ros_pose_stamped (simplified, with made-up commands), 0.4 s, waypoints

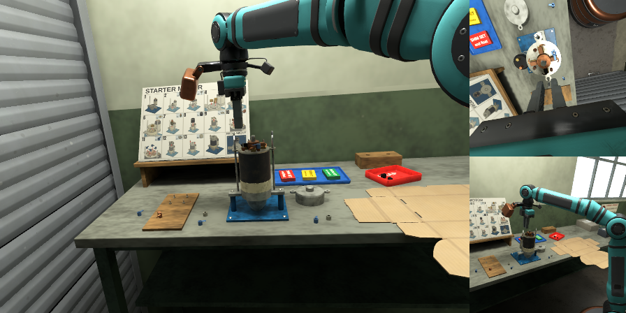R 741 70 263, 0 0 -100, -89 45 0, 15. Camera 61 352 385, 90 -35 -28, -38 -92 -8
pose: {position: {x: 0.7406, y: 0.0702, z: 0.2632}, orientation: {x: 0.523, y: -0.853, z: 0.001, w: 0.001}}
gripper: {position: 0.0147}

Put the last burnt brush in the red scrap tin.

pose: {position: {x: 0.7435, y: 0.0716, z: 0.2159}, orientation: {x: 0.523, y: -0.852, z: 0.001, w: 0.002}}
